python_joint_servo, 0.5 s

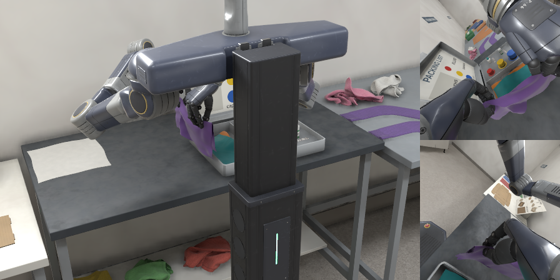R joints 38 55 -72 123 77 -85 -15, 305 -14 185, 0 0 -100, -1 100 0, 0, tips 16 37 125, 24 48 125, 8 49 127, -10 43 56, -22 42 51. L joints 22 65 -61 86 82 -83 -35, 469 -11 193, 0 -1 -100, -1 100 -1, 0, tips 15 -45 122, 23 -57 125, 6 -58 123, -11 -43 56, -22 -42 51. Torso joints 636. Base. Camera -1145 629 924, 81 -38 -45, -44 -90 -3
right.servo_j([0.661, 0.967, -1.264, 2.147, 1.341, -1.490, -0.264])
right.gripper.move(0.000)
right.move_thumb(0.016, 0.037, 0.125)
right.move_index(0.024, 0.048, 0.125)
right.move_middle(0.008, 0.049, 0.127)
right.move_ring(-0.010, 0.043, 0.056)
right.move_little(-0.022, 0.042, 0.051)
left.servo_j([0.379, 1.134, -1.070, 1.494, 1.439, -1.452, -0.612])
left.gripper.move(0.000)
left.move_thumb(0.015, -0.045, 0.122)
left.move_index(0.023, -0.057, 0.125)
left.move_middle(0.006, -0.058, 0.123)
left.move_ring(-0.011, -0.043, 0.056)
left.move_little(-0.022, -0.042, 0.051)
torso.move(0.636)
base.move(0.000, 0.000, 0.000)

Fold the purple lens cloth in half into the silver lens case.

right.servo_j([0.711, 0.958, -1.262, 2.164, 1.359, -1.507, -0.286])
right.move_thumb(0.017, 0.060, 0.116)
right.move_index(0.021, 0.038, 0.120)
right.move_middle(0.005, 0.038, 0.120)
right.move_ring(-0.011, 0.043, 0.056)
left.servo_j([0.344, 1.148, -1.077, 1.475, 1.441, -1.436, -0.600])
left.gripper.move(0.001)
left.move_thumb(0.017, -0.055, 0.118)
left.move_index(0.022, -0.048, 0.122)
left.move_middle(0.006, -0.055, 0.122)
left.move_little(-0.021, -0.041, 0.051)
